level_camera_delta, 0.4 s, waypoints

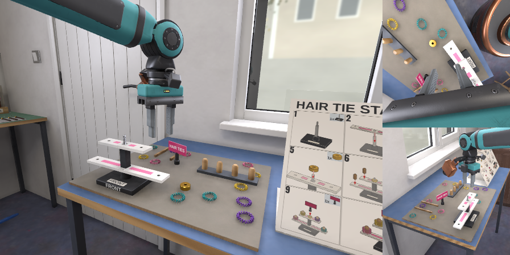R -77 133 510, -1 100 0, -75 -1 -66, 44. Camera 1059, 1 23 97, 100 -3 0

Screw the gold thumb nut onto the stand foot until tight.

R567582486499524499500
